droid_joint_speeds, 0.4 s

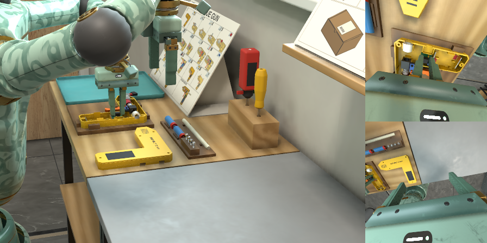R joints 146 57 -100 115 -106 128 -167, 441 -262 261, 0 1 -100, 0 -100 -1, 110. L joints 107 33 -95 124 -125 105 -32, 423 104 44, 0 2 -100, -100 1 0, 15. Torso joints 178. Base. Camera 95 -1418 616, 30 88 -36, 95 -32 2

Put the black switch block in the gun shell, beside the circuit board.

[0.00, 0.00, 0.00, 0.00, 0.00, 0.00, 0.00, 0.00, 0.22, 0.18, 0.03, 0.01, 0.21, 0.05, -0.53, 0.69, 0.000, 0.000, 0.000, 0.000]
